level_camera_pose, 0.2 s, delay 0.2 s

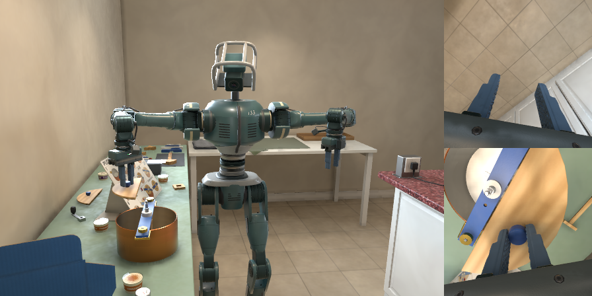R -335 398 1221, 0 100 0, -62 0 -78, 23. L 467 398 1470, 0 100 0, 77 -1 64, 49. Base. Camera 654, 0 22 98, 100 -1 0
R416600555500600500438500422023 L617599617500600500577499564049 B500500500

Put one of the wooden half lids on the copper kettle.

R417616554500600500437500422000
